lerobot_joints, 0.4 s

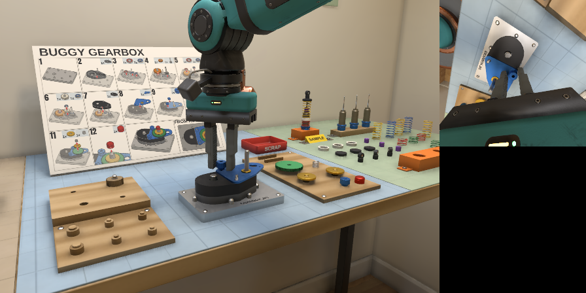R joints 2 -13 122 0 70 67, 507 -18 864, 0 0 -100, 93 35 0, 23. Camera 132 411 1044, 64 -73 -26, -75 -66 0
{"j1.pos": 2.3, "j2.pos": -12.8, "j3.pos": 122.4, "j4.pos": -0.1, "j5.pos": 70.4, "j6.pos": 66.9, "grip.pos": 21}

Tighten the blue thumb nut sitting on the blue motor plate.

{"j1.pos": 2.3, "j2.pos": -12.7, "j3.pos": 122.3, "j4.pos": -0.3, "j5.pos": 70.5, "j6.pos": 7.1, "grip.pos": 21}
